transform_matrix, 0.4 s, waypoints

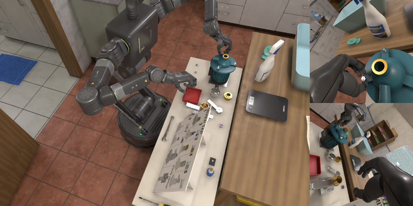R 435 -156 1064, 46 8 -88, 45 84 31, 35, tips 15 22 124, 23 72 126, 6 72 125, -10 40 66, -21 39 59. L 463 270 976, -1 0 -100, -72 -69 0, 20, tips 15 -30 124, 24 -64 125, 7 -65 125, -10 -39 62, -22 -40 56. Base. Camera 708 -831 1976, -33 46 -82, 85 53 -4
right matrix: -0.763 0.453 0.461 0.435 0.544 0.836 0.078 -0.156 -0.350 0.310 -0.884 1.064; gripper: 0.035; thumb: 0.015 0.022 0.124; index: 0.023 0.072 0.126; middle: 0.006 0.072 0.125; ring: -0.010 0.040 0.066; little: -0.021 0.039 0.059
left matrix: 0.691 -0.723 -0.005 0.463 -0.723 -0.691 0.000 0.270 -0.003 0.004 -1.000 0.976; gripper: 0.020; thumb: 0.015 -0.030 0.124; index: 0.024 -0.064 0.125; middle: 0.007 -0.065 0.125; ring: -0.010 -0.039 0.062; little: -0.022 -0.040 0.056
base: 0.000 0.000 0.000

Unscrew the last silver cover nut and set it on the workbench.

right matrix: -0.763 0.454 0.461 0.435 0.544 0.836 0.077 -0.155 -0.350 0.309 -0.884 1.064; gripper: 0.036; thumb: 0.015 0.021 0.125; ring: -0.011 0.040 0.066; little: -0.021 0.038 0.060
left matrix: -0.119 -0.993 -0.003 0.462 -0.993 0.119 -0.003 0.271 0.003 0.002 -1.000 0.975; thumb: 0.015 -0.029 0.125; index: 0.024 -0.065 0.125; ring: -0.010 -0.040 0.066; little: -0.021 -0.039 0.060
